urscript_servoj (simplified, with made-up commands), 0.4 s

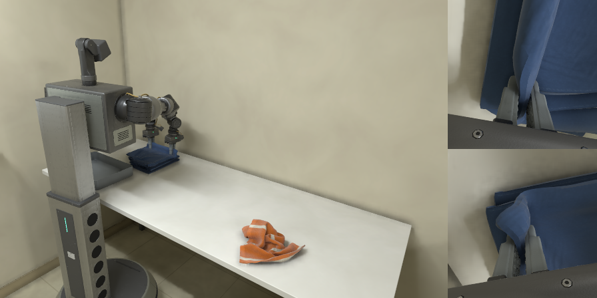R joints 83 -13 -133 34 -55 33 66, 628 -30 58, -5 8 -100, -99 11 6, 8. L joints 84 -1 -130 37 -58 31 41, 647 150 57, -6 -6 -100, -99 11 6, 11. Torso joints 806. Base. Camera -995 -1168 850, 84 40 -36, 44 -90 4
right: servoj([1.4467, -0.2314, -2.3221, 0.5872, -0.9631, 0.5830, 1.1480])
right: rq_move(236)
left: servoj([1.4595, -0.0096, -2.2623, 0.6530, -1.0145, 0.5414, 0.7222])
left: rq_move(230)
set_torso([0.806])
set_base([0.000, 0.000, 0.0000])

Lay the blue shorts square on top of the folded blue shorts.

right: servoj([1.4738, -0.1969, -2.2622, 0.6761, -0.9782, 0.4938, 1.1635])
right: rq_move(202)
left: servoj([1.4851, 0.0340, -2.2074, 0.7448, -1.0168, 0.4632, 0.7433])
left: rq_move(196)
set_base([0.000, 0.000, 0.0003])
